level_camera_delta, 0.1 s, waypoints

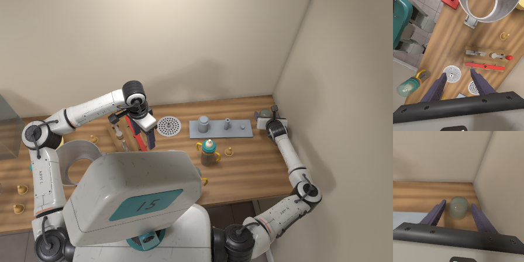R 373 1113 825, 4 61 79, 100 0 -5, 78. L -165 918 558, 0 100 0, -70 0 71, 75. Base. Camera 1139, 3 84 54, 100 -3 0

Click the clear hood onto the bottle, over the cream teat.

R500500500500499500476 L500500500500498500500 B500500500
